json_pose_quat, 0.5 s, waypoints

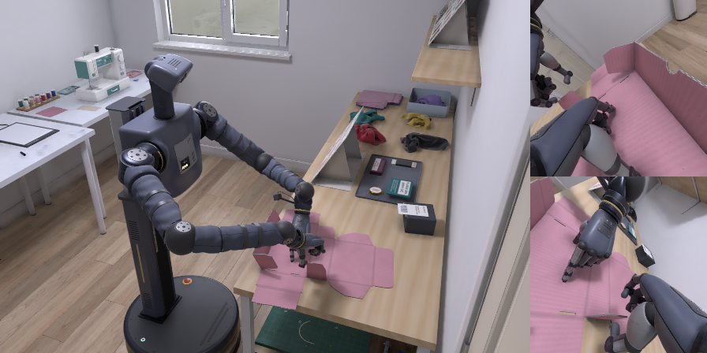R 627 -98 84, 23 5 -97, 30 95 12, 29, tips 16 17 107, 16 77 107, 6 44 74, -10 40 66, -21 39 60. L 532 26 11, 1 1 -100, -14 99 1, 76, tips 16 15 121, 15 -109 122, 6 -44 75, -10 -40 66, -21 -39 60. Base. Camera 907 -1247 1085, -31 81 -50, 93 36 -1
{"right": {"position": [0.627, -0.098, 0.084], "rotation": [0.109, 0.156, 0.981, 0.043], "gripper": 0.029, "thumb": [0.016, 0.017, 0.107], "index": [0.016, 0.077, 0.107], "middle": [0.006, 0.044, 0.074], "ring": [-0.010, 0.040, 0.066], "little": [-0.021, 0.039, 0.060]}, "left": {"position": [0.532, 0.026, 0.011], "rotation": [0.003, -0.070, 0.998, 0.003], "gripper": 0.076, "thumb": [0.016, 0.015, 0.121], "index": [0.015, -0.109, 0.122], "middle": [0.006, -0.044, 0.075], "ring": [-0.010, -0.040, 0.066], "little": [-0.021, -0.039, 0.060]}, "base": [0.000, 0.000, 0.000]}

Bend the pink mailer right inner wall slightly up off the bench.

{"right": {"position": [0.577, -0.173, 0.066], "rotation": [0.007, 0.031, 0.998, 0.048], "gripper": 0.028, "thumb": [0.017, 0.017, 0.106], "index": [0.016, 0.077, 0.108], "middle": [0.006, 0.043, 0.074], "ring": [-0.010, 0.040, 0.067]}, "left": {"position": [0.532, 0.027, -0.004], "rotation": [0.000, -0.062, 0.998, 0.001], "gripper": 0.061, "thumb": [0.006, 0.007, 0.122], "index": [0.019, -0.112, 0.120]}}
